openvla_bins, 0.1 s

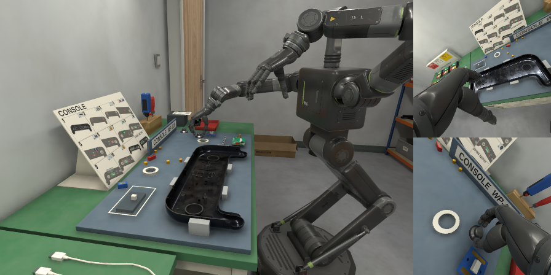R -40 -28 1286, -1 95 32, -100 1 -8, 35, tips 15 22 125, 24 72 125, 7 71 125, -10 40 66, -21 39 60. L 188 -131 750, -1 95 32, 99 -3 12, 96, tips 15 12 123, 21 -106 124, 4 -106 125, -13 -107 122, -28 -104 102. Base. Camera 428, 1 -95 -32

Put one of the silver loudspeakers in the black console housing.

128 128 128 128 128 128 93 128 128 128 128 128 128 128 128 128 128 128 128 128 128 128 128 128 128 128 128 128 255 128 128 128 128 128 128 128 128 128 128 128 128 128 128 128 128 128 128
